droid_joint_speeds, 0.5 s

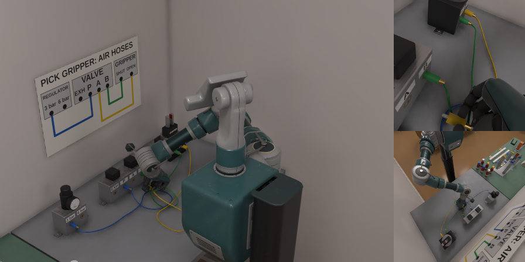R joints 90 39 -120 95 -121 77 -18, 582 -220 29, 29 18 -94, 3 -98 -17, 1, tips 17 36 106, 19 59 108, 7 45 63, -10 43 55, -22 42 51. Torso joints 749. Base. Camera -620 905 1224, 57 -66 -50, -76 -65 0

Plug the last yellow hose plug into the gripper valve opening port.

[-0.01, -0.07, 0.03, -0.15, 0.05, -0.04, -0.12, 1.00, 0.000, 0.000, 0.000, 0.000, 0.000, 0.000, 0.000, 0.000, 0.000, 0.000, 0.000, 0.000, 0.000, 0.000, 0.000, 0.000, 0.000, 0.000, 0.000]
